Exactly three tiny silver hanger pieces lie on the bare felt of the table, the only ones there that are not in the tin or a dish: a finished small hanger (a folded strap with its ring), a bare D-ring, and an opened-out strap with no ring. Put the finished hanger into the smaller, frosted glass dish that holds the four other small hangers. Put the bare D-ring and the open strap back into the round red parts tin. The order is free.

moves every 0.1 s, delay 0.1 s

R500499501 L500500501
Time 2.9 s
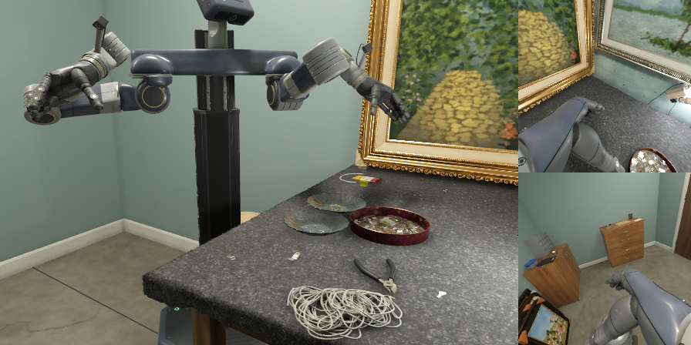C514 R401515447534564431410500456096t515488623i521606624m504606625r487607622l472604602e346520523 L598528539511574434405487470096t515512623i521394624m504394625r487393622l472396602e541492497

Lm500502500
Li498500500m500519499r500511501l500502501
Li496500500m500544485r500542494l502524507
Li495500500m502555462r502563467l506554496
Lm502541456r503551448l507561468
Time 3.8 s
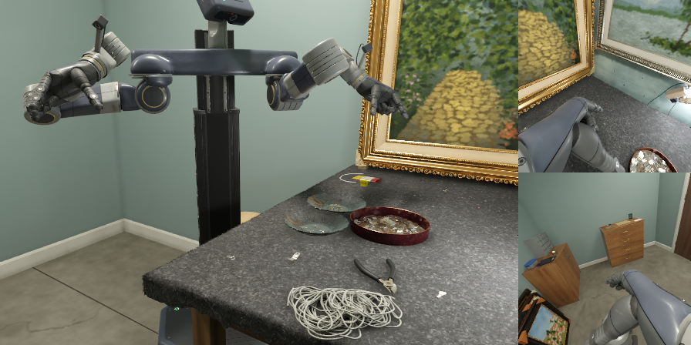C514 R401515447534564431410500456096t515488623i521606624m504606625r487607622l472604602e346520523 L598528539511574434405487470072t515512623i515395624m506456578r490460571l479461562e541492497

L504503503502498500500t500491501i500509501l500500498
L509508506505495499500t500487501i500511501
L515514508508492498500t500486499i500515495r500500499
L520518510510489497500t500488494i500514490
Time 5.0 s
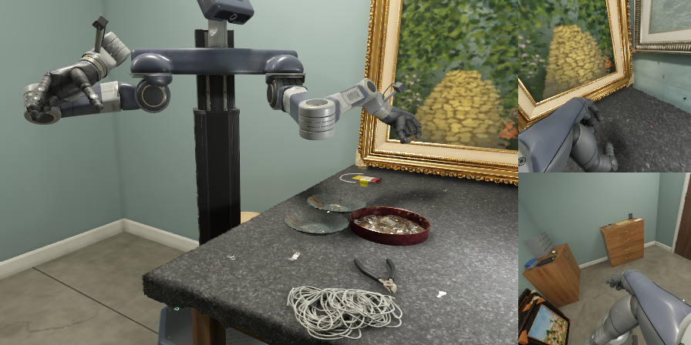C514 R401515447534564431410500456096t515488623i521606624m504606625r487607622l472604602e346520523 L628554555544587477428519433024t516480606i516427607m506456574r490459565l479461559e536530494

L530527515508488493500t500498500i500503500m500500499r500500499l500500499
L530527515508488493500t500501500i500501500m500500501r500500501l500500501
L531527516505488499500i500499500m500500501r500500501e521495503
L532526516500490508500
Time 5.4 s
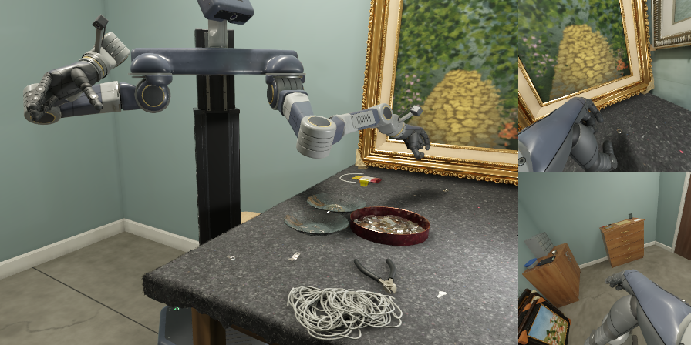C514 R401515447534564431410500456096t515488623i521606624m504606625r487607622l472604602e346520523 L642567562553585495443531424022t516480606i517428607m506456573r490460565l479461559e540537497

L533525516498492513500m500500501
L532525517497493514500
L529523516497493513500
L524520513498493512500
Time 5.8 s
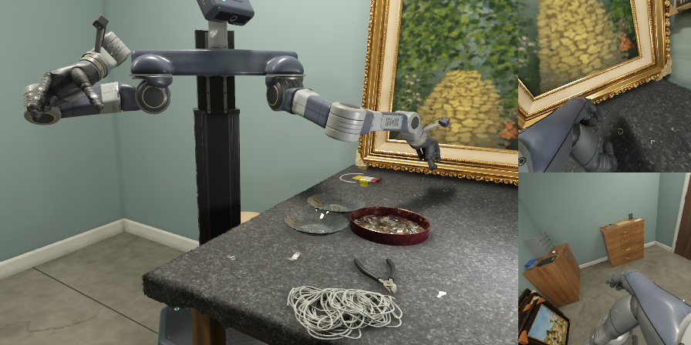C514 R401515447534564431410500456096t515488623i521606624m504606625r487607622l472604602e347520523 L654577568537593496446518418023t516480606i517427607m506456574r490460566l479461559e556529501

L517517510499494511500
L511515507499495509500
L506510504499496506500
L502506502
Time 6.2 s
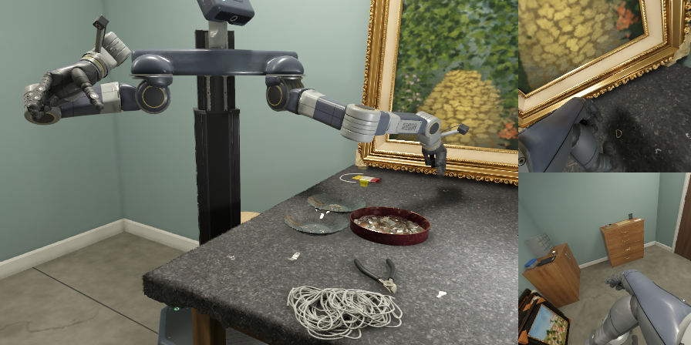C514 R401515447534564431410500456096t515488623i521606624m504606625r487607622l472604602e347520523 L661585572522598497452508413023t516480606i517427607m506456574r490460566l479461559e569531511

L500503501
L499501501501500500500
hold
L500499500
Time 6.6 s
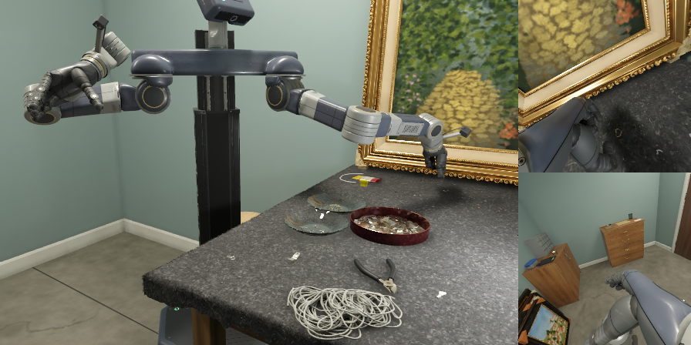C514 R401515447534564431410500456096t515488623i521606624m504606625r487607622l472604602e346520523 L661586572521598498453509412023t516480606i517427607m506456574r490460566l479461559e569533511

hold
L501503502500504501500t501496501i501505501
L503508503500510504500e508491505
L505513504500514506500i500505500
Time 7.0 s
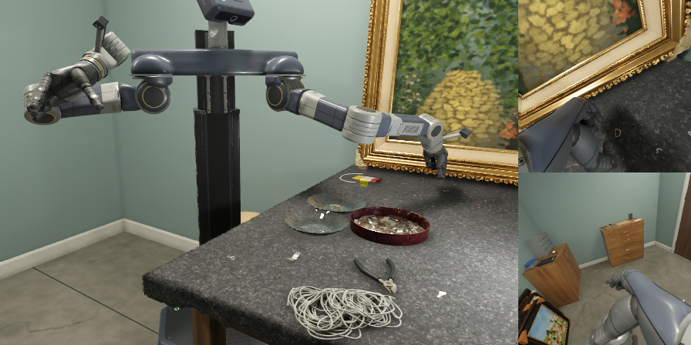C514 R401515447534564431410500456096t515488623i521606624m504606625r487607622l472604602e347520523 L661587572520598497448508415021t517478606i517429608m506456574r490460566l479461560e569532511

L507517504500515506500t500497500i500503500
L507518505500515506500
L506516504500516506500t500497500i500501500
L504514503500512504500t500501499i500502499
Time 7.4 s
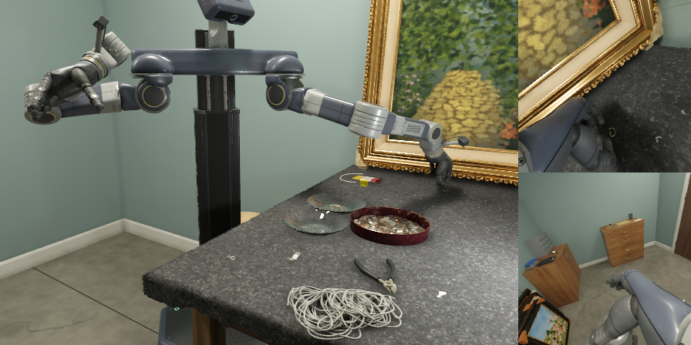C514 R401515447534564431410500456096t515488623i521606624m504606625r487607622l472604602e346520523 L664595574507600494428501431014t517474607i517433608m506456574r490460566l479461560e577529518

L501513502t500498498i500504498m500500497r500500498l500500498
R499500501 L499510501t500501500i500501500m500500499r499500500l500501500e501503502
L499507500t500497499i500502499m500500499r500500499l500500499
L500503500t501500501i500498501m500500502r500500501l500500501
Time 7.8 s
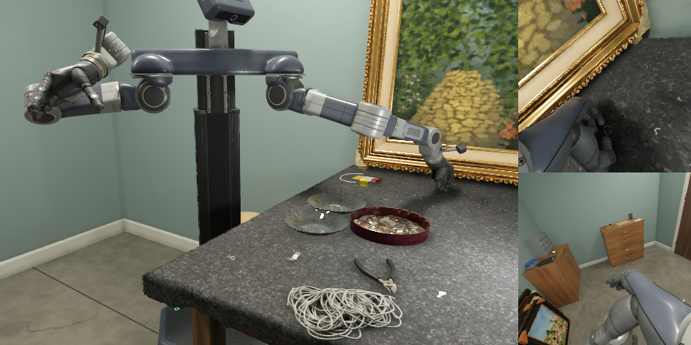C514 R401515447534564431410500456096t515488623i521606624m504606625r487607622l472604602e346520523 L665600574506600494425500434013t517473606i518435607m506456573r490460565l479461559e578530519

Lr500500501
hold
Lt500500501
L499501500i499500501
Lt500495500i500504500
Li500505500
hold
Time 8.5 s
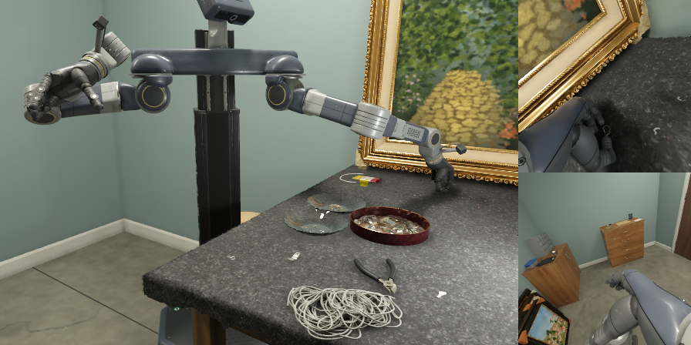C514 R401515447534564431410500456096t515488623i521606624m504606625r487607622l472604602e346520523 L664600574506600494425501434010t517471606i518436608m506456574r490460566l478461559e578531519

Li500505500
L500501501t500498500i500505500
hold
Lt500500499i500501499m500500499
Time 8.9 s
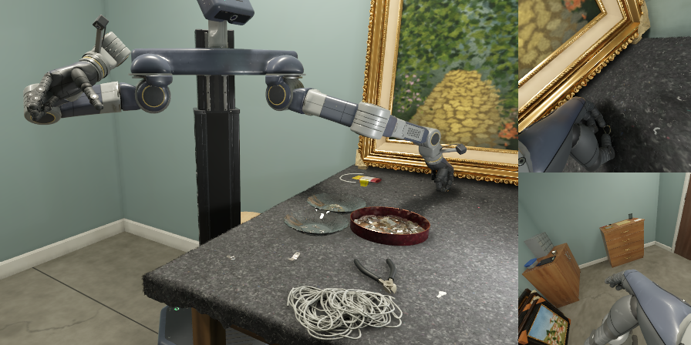C514 R401515447534564431410500456096t515488623i521606624m504606625r487607622l472604602e346520523 L665600574506600494425501434005t517468606i518440608m506456574r490460566l478461559e578531520

Lt501498498i501502498m500500497r500500497l501500497
L499500500
L499496500t500496499i500504499m500500497r500500497
L500491500m500500497r500500497l501500498
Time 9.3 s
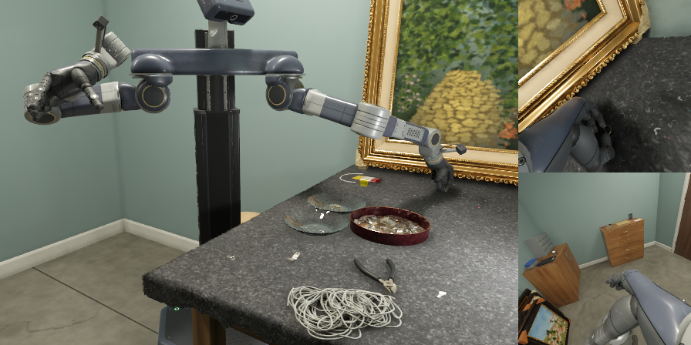C514 R401515447534564431410500456096t515488623i521606624m504606625r487607622l472604602e346520523 L664600574506600494425501434005t518468606i519440607m506456572r490460564l479461557e578531520

L500487501m500500497l500500498
L499485501t500498499i501503499m500500497r500500497l500500498
L499484501r500499498l500499499
L500486501
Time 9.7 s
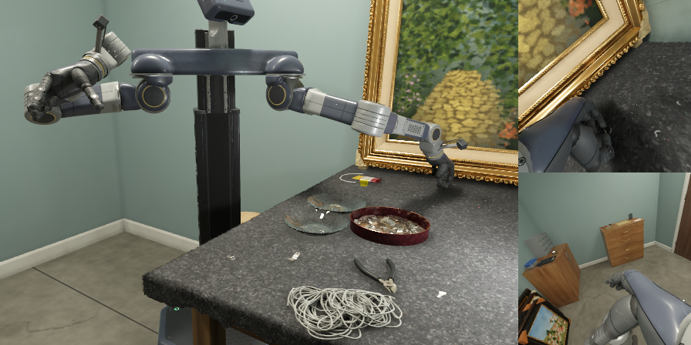C514 R401515447534564431410500456096t515488623i521606624m504606625r487607622l472604602e346520523 L664595574506600494425500434005t518468607i518440608m506456568r490460561l479461555e578528519

L499490501r500499500
L499494501t500499499
hold
hold
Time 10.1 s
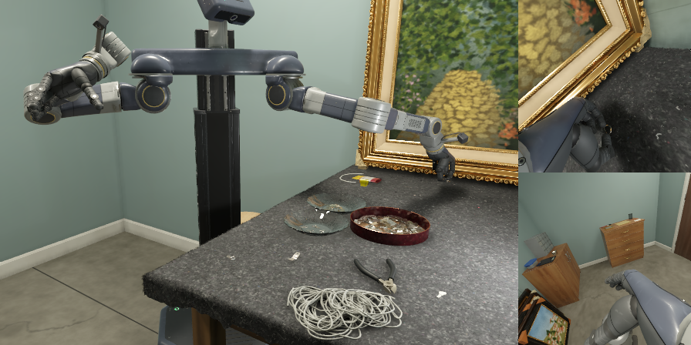C514 R401515447534564431410500456096t515488623i521606624m504606625r487607622l472604602e346520523 L664591574506600494425500434005t518468607i519440608m506456567r490459560l479460554e578526518

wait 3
L499499501
Le502496501
hold
hold
L499498500
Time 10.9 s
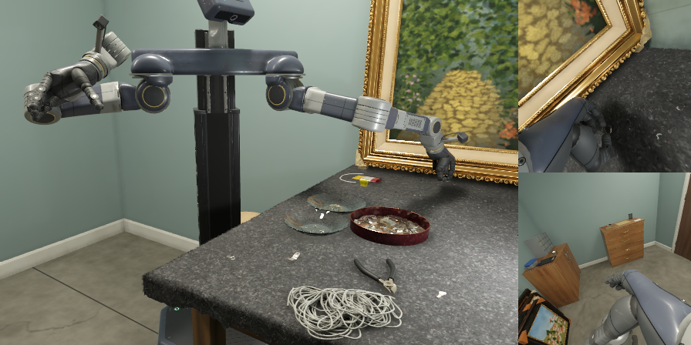C514 R401515447534564431410500456096t515488623i521606624m504606625r487607622l472604602e346520523 L664591574506600494425500434005t518468607i519440608m506456567r490459560l479460554e578526518

L495492497498502498500
L490485491497503496500
L482483482498504493500e479483476
L474483474499505491500e469485469
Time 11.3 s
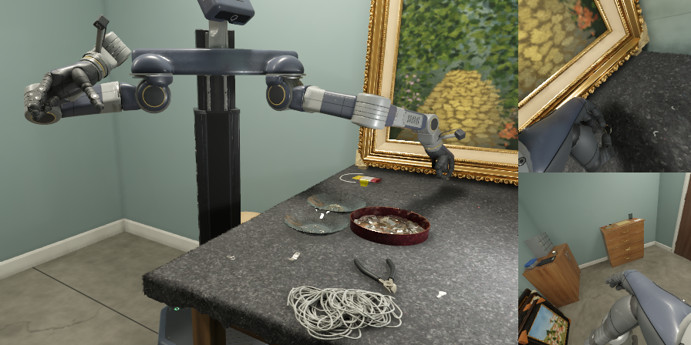C514 R401515447533564431410500456096t515488623i521606624m504606625r487607622l472604602e346520523 L662587571510599491423502436005t518468607i519440608m506456567r490459560l479460554e573521512

L467486468499504491500e461491467
L464488464500504491500e451498466
L464490463500504490500e445505469
L463493463500504491500t500498498e442510475
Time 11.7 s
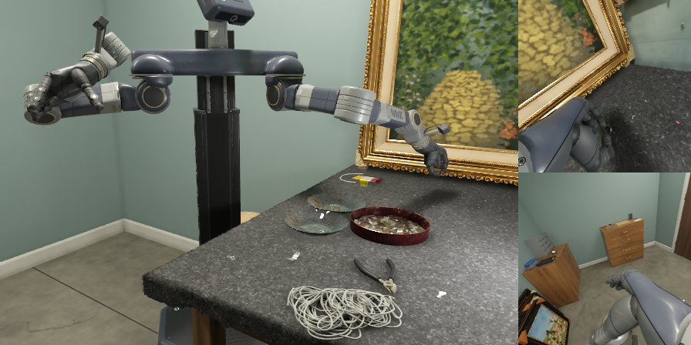C514 R401515447533564431410500456096t515488623i521606624m504606625r487607622l472604602e346520523 L650581558522597489420512441005t518468607i519440608m506456567r490459560l479460554e559519501

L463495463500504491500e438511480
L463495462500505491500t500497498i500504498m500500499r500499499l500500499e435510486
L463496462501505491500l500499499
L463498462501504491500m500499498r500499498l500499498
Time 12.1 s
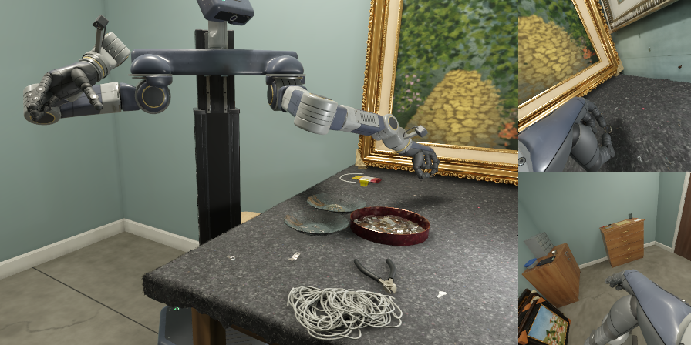C514 R401515447533564431410500456096t515488623i521606624m504606625r487607622l472604602e346520523 L632578539537592488419526447004t518467606i518440608m506456567r490458560l479460554e524525491

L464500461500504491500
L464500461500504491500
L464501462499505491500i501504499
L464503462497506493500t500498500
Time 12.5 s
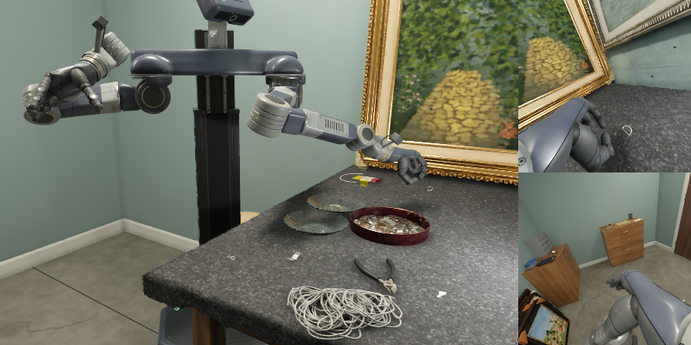C514 R401515447534564431410500456096t515488623i521606624m504606625r487607622l472604602e346520523 L616577521549586486421538452001t518465605i519444606m506455565r490458558l478459552e496522495

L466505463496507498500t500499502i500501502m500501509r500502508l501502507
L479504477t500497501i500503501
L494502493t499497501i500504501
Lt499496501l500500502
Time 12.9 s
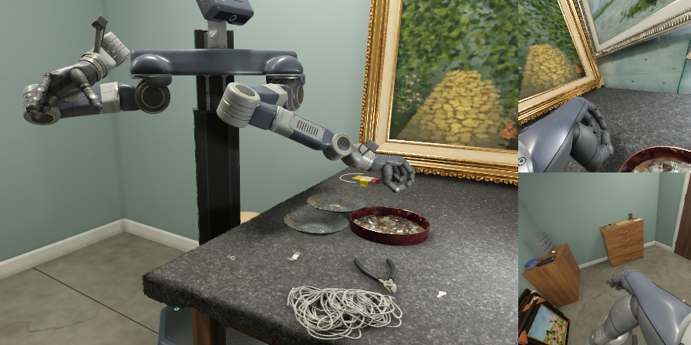C514 R401515447534564431410500456096t515488623i521606624m504606625r487607622l472604602e346520523 L604578509552583479419539456000t518463606i519446608m507457573r490460565l479461559e486517499

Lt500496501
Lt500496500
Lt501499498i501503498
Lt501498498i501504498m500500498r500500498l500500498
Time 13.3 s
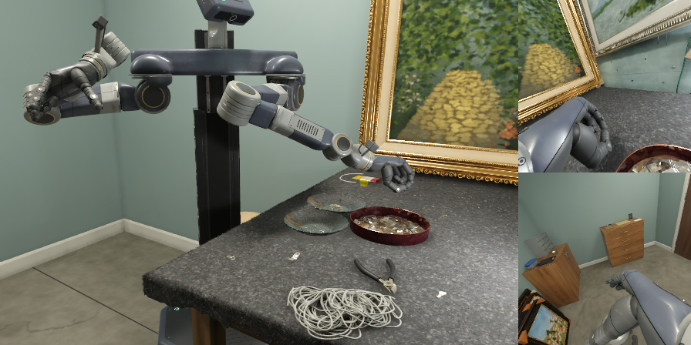C514 R401515447534564431410500456096t515488623i521606624m504606625r487607622l472604602e346520523 L604579509551583479419539457000t517460607i519448609m507457574r490460566l479461560e486517499

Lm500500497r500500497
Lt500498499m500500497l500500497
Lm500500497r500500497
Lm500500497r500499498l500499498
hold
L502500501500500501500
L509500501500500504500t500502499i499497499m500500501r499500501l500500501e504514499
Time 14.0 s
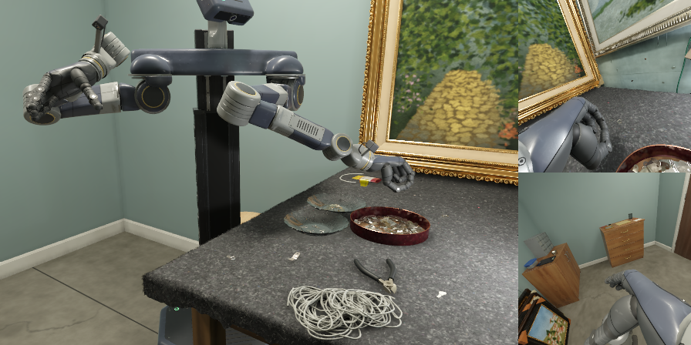C514 R401515447534564431410500456096t515488623i521606624m504606625r487607622l472604602e346520523 L604579509551583479419539457000t517460606i520449608m507456569r491459561l479460556e486517499

L518499502500500507500t500508501i499489500m500500504r499500502l500500502
L527499505501500511500t500512501i498485500m500500505r500502503
L532499505502500513500t500511502i498487501m500500504r500501503l500500502
L536500501503501513500t500506501i499494500r500500502
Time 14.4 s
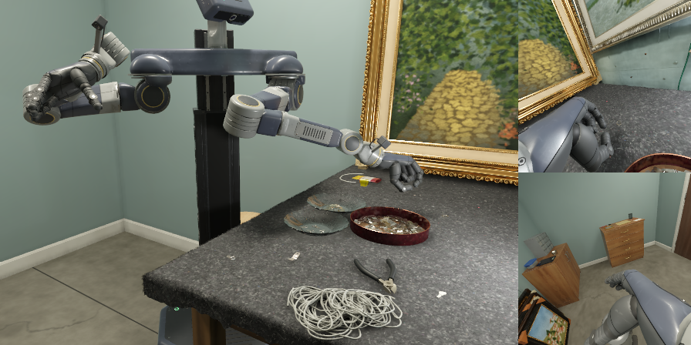C514 R401515447534564431410500456096t515488623i521606624m504606625r487607622l472604602e346520523 L612578509541589480414529458008t517469607i518437608m507457573r490460564l478460557e497527496

L538503502504501512500t500502499
L534507502503500510500r500500501e548488490
L526509502503500509500t500500499r500500501l501501501
L516510502503500508500
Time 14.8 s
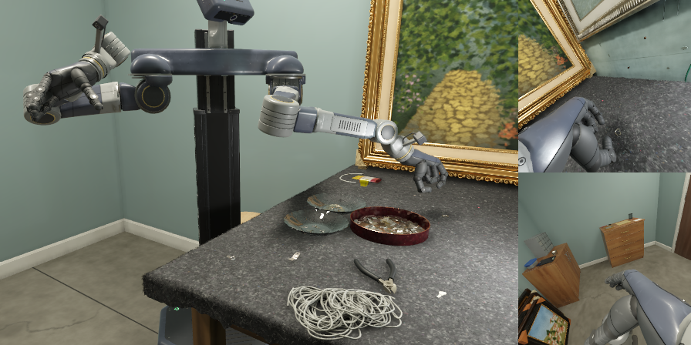C514 R401515447534564431410500456096t515488623i521606624m504606625r487607622l472604602e346520523 L626580509526595484410517459013t517473607i517434608m507457574r490460565l478460558e514523492

L509510501502500506500
L504508501
L501505501500500501500
hold
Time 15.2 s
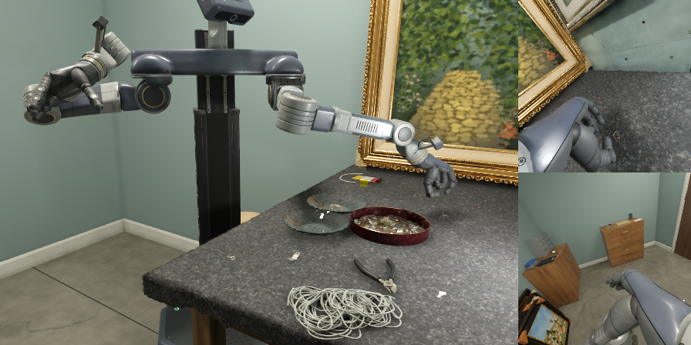C514 R401515447534564431410500456096t515488623i521606624m504606625r487607622l472604602e346520523 L630585510517598487409510460013t517473606i517434608m507457574r490460566l479461559e523523491

hold
L500501501
L502506500501500502500
L505512500502501505500
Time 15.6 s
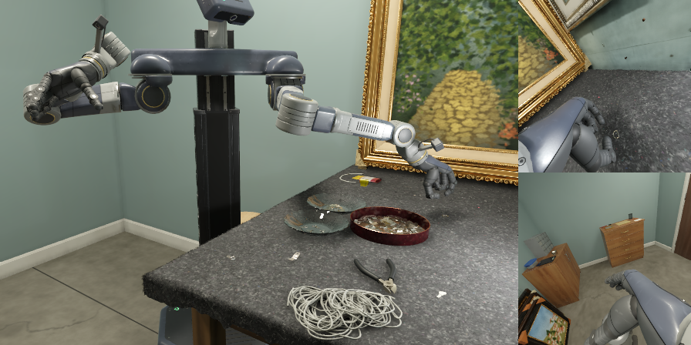C514 R401515447534564431410500456096t515488623i521606624m504606625r487607622l472604602e346520523 L630586510516598487409510460013t517473606i517434608m507457574r490460566l479461559e524524491

L508516500502501506500
L508519499502500506500
L508518499502500505500
L507516499502500505500e515505503
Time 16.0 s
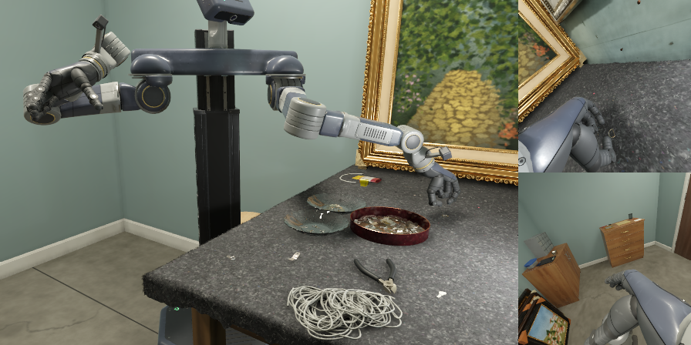C514 R401515447534564431410500456096t515488623i521606624m504606625r487607622l472604602e346520523 L633593509507599491408503461013t517473606i517434608m507457574r490460566l479461559e531527492

L504514500
L501512501
L499509501
L499506500
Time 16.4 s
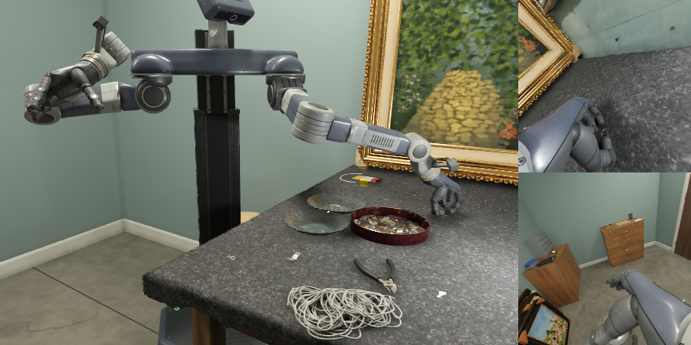C514 R401515447534564431410500456096t515488623i521606624m504606625r487607622l472604602e346520523 L635599509504600492408500461013t517473606i517434608m507457574r490460566l479461559e533529493

L500503500
hold
hold
Lt500496500i500504500
Lt500495500i500505500
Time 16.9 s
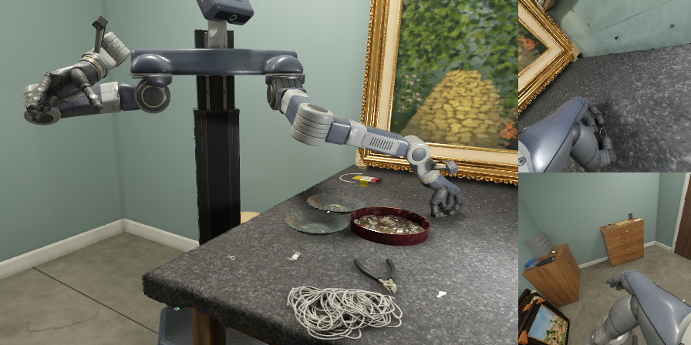C514 R401515447534564431410500456096t515488623i521606624m504606625r487607622l472604602e346520523 L634600509504600492408501461013t517473606i517434607m507457574r490460566l479461559e533530493

hold
Li500505500
hold
Li500502501
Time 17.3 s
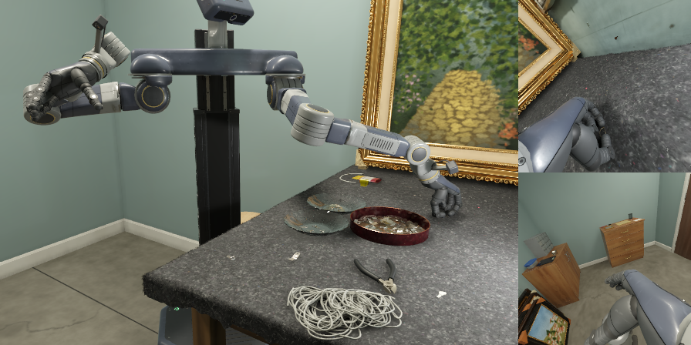C514 R401515447534564431410500456096t515488623i521606624m504606625r487607622l472604602e346520523 L635600509504600492408501461005t517468606i518439607m507457574r490460566l479461559e533530493

Li500501499r500500499
Lt501498499i501503499m500500497r500500497l500500497
hold
L499499501t500497499i500504499m500500497r500500497
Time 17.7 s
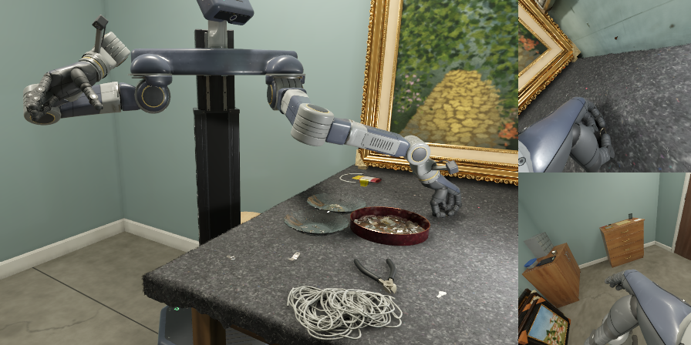C514 R401515447534564431410500456096t515488623i521606624m504606625r487607622l472604602e346520523 L635600509504600492408501461005t518468606i518440607m507456572r490460564l479461558e533530493

L500496500m500500497r500500497l501499498
L500491500i501505498m500500497l501499498
L500486501i501505498m500500497r500500497l501499498
L500484502m500500497l500500498
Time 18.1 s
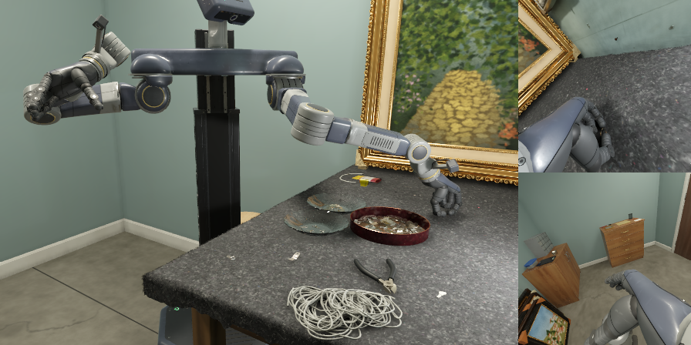C514 R401515447534564431410500456096t515488623i521606624m504606625r487607622l472604602e346520523 L634598509504600492408500461004t518468606i518440608m507456568r490460561l479460555e533528493

L500484501e500489498
L500488501m500499498r500499498l500499498
L500492501
L500496501
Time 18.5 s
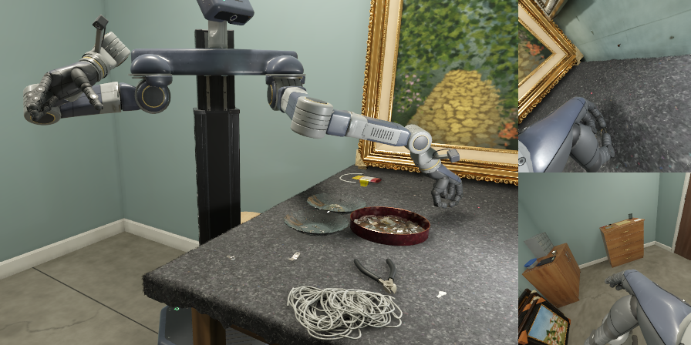C514 R401515447534564431410500456096t515488623i521606624m504606625r487607622l472604602e346520523 L634592509504600492408500461005t518468607i518440608m507456566r490460559l479459553e533525492

Lm500500499r500499499
hold
hold
L496490499498501497500
L490481497495502494500
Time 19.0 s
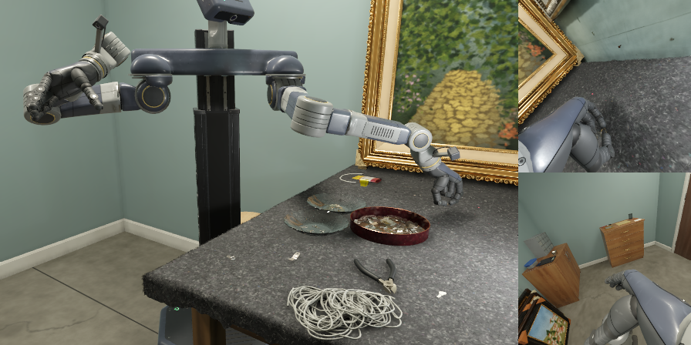C514 R401515447534564431410500456096t515488623i521606624m504606625r487607622l472604602e346520523 L634591509504600492408501461005t518468607i518440608m507456564r490459558l479459552e531524492

L479477493494502492500
L469478490494502490500e456490498
L460481486494503488500e442492502
L454486483495503488500e436499509
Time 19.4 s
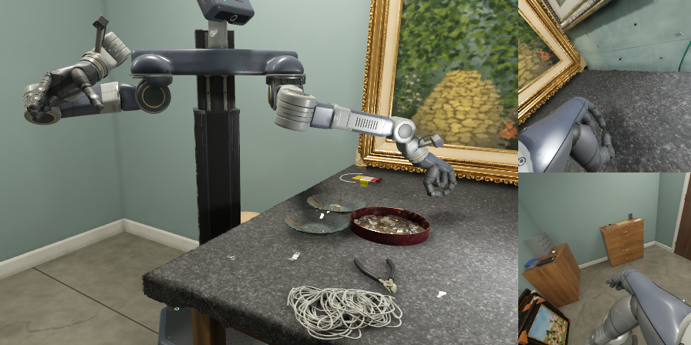C514 R401515447533564431410500456096t515488623i521606624m504606625r487607622l472604602e346520523 L626582505515597484407508463005t518468607i518440608m507456564r490459558l479459552e519520491

L451492481495502489500e433506517
L451497481494502489500e434508524
L454504482495502489500e441507528
L456509483495502490500e447516534
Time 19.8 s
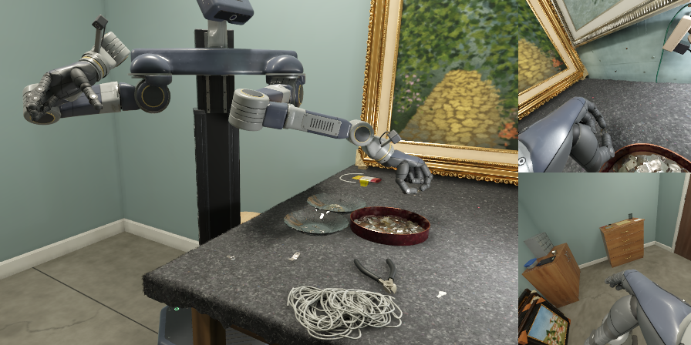C514 R401515447534564431410500456096t515488623i521606624m504606625r487607622l472604602e346520523 L606578496532591475409522465005t518468607i518440608m507456564r490459558l479459552e490521498

L462516485495503493500e456535539
L470522488494504496500e469537536
L480525492494505501500e487515517
L489525496496505507500e501497498
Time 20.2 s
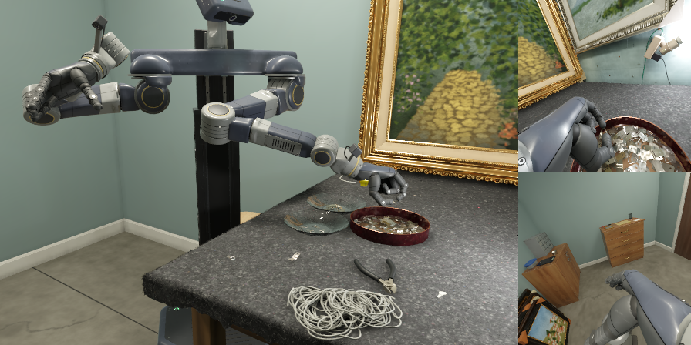C514 R401515447534564431410500456096t515488623i521606624m504606625r487607622l472604602e347520523 L589584489541585467411531468005t518468607i518440608m507456564r490459558l479459552e470533514

L496520499498503508500e505503496
L499514500499503505500r500499500e503515503
L499509500499503503500t499499499i500502499
L500505501t500501500i500499500r500501500
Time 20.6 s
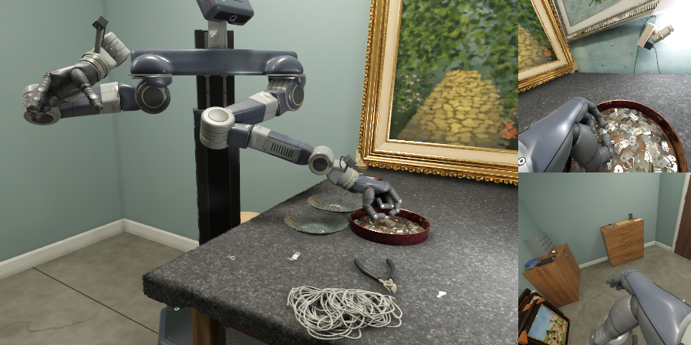C514 R401515447534564431410500456096t515488623i521606624m504606625r487607622l472604602e347520523 L586593488531586461406521472005t518468607i518440608m507456564r490458558l479459552e470538515

L501502501t500502500i500498500r500501500
Lt500504500i500497500
Lt500503500i499495500m500500502r500500502l500501502
Lt500501500m500501506r500500504l500500503
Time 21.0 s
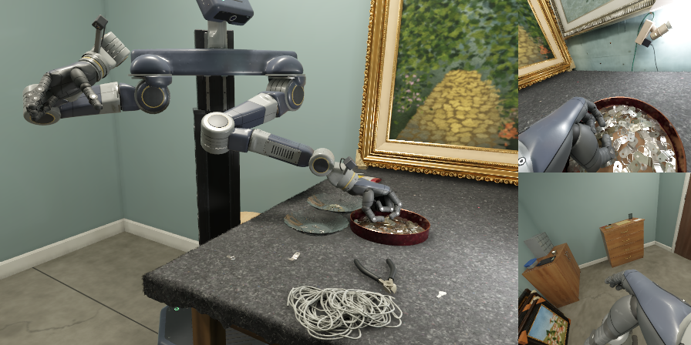C514 R401515447534564431410500456096t515488623i521606624m504606625r487607622l472604602e347520523 L585594488530587460406521473009t518470606i518438608m507456564r490459558l479459552e471539516

Li500498500m500501507r500501503l500501503
Lm499500506l500500503
Lm499500504r500500502l500501502
L502500502r500500502
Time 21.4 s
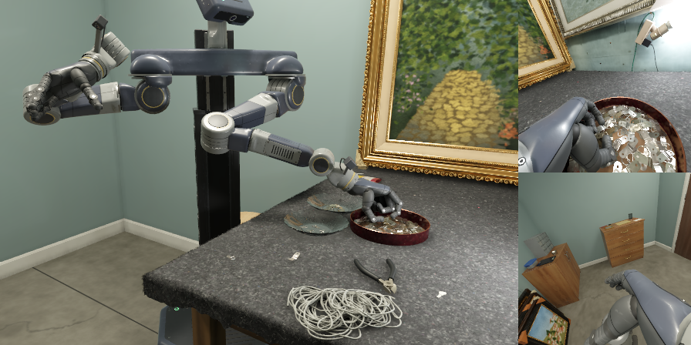C514 R401515447534564431410500456096t515488623i521606624m504606625r487607622l472604602e346520523 L585594488530587460406521473010t518471607i518435608m506456572r491460561l478460556e471539516

Ll500500502
Lm500500501r500500502l500500502
hold
Lr500500502
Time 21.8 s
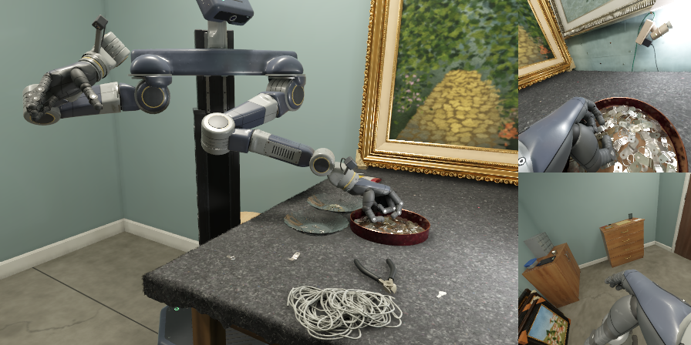C514 R401515447534564431410500456096t515488623i521606624m504606625r487607622l472604602e347520523 L586594488530587460406521473010t518471606i518435608m506457574r491460564l478460558e471539516

L501499502r499500502l501501501
L501496502499503501500
L499490500498507501500
L495481498496510501500
L488475494495511501500
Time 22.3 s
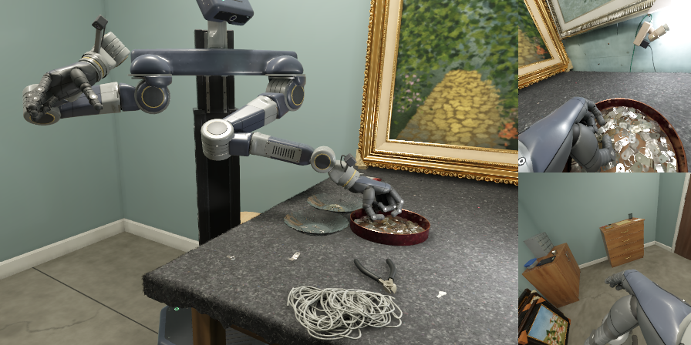C514 R401515447534564431410500456096t515488623i521606624m504606625r487607622l472604602e347520523 L585592488528586458405519477010t518471606i518435608m506457574r490460566l479461560e470546520

L477472487496512501500
L468474482497512501500
L463480479500511502500
L460486478504509502500
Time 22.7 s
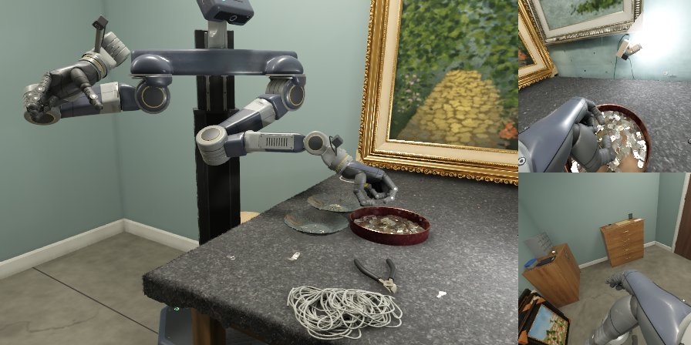C514 R401515447534564431410500456096t515488623i521606624m504606625r487607622l472604602e347520523 L573580481517584448402517495010t518471606i518435608m506457574r490460566l479461560e463546530

L459490477507508501500
L458493476508509500500
L458496476508509500500
L458498476509508500500
